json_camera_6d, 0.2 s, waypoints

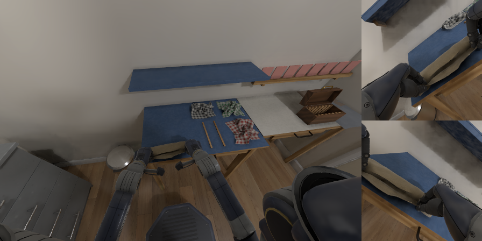R 38 173 676, -12 47 87, -21 -87 44, 0, tips 16 44 125, 21 55 127, 4 51 126, -12 47 122, -28 50 109. L -160 202 649, 5 45 89, 7 89 -46, 0, tips 16 -42 125, 22 -55 127, 4 -48 126, -13 -47 121, -28 -50 110. Base. Head -9 49. Camera 1442, 0 -66 -75
{"right": {"position": [0.038, 0.173, 0.676], "rotation": [-0.969, 0.131, -0.208, -0.213, -0.871, 0.444], "gripper": 0.000, "thumb": [0.016, 0.044, 0.125], "index": [0.021, 0.055, 0.127], "middle": [0.004, 0.051, 0.126], "ring": [-0.012, 0.047, 0.122], "little": [-0.028, 0.050, 0.109]}, "left": {"position": [-0.160, 0.202, 0.649], "rotation": [0.996, -0.087, -0.011, 0.072, 0.887, -0.456], "gripper": 0.000, "thumb": [0.016, -0.042, 0.125], "index": [0.022, -0.055, 0.127], "middle": [0.004, -0.048, 0.126], "ring": [-0.013, -0.047, 0.121], "little": [-0.028, -0.050, 0.110]}, "base": [0.000, 0.000, 0.000], "head": [-0.149, 0.850]}

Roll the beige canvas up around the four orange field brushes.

{"right": {"position": [0.039, 0.175, 0.672], "rotation": [-0.969, 0.131, -0.208, -0.213, -0.871, 0.443], "gripper": 0.036, "thumb": [0.015, 0.016, 0.126], "index": [0.021, 0.082, 0.127], "middle": [0.004, 0.078, 0.127], "ring": [-0.014, 0.079, 0.124], "little": [-0.030, 0.079, 0.111]}, "left": {"position": [-0.159, 0.205, 0.645], "rotation": [0.996, -0.086, -0.011, 0.072, 0.887, -0.455], "gripper": 0.034, "thumb": [0.015, -0.018, 0.126], "index": [0.021, -0.078, 0.127], "middle": [0.004, -0.077, 0.127], "ring": [-0.014, -0.079, 0.124], "little": [-0.029, -0.077, 0.111]}, "base": [0.000, 0.000, 0.000], "head": [-0.151, 0.850]}
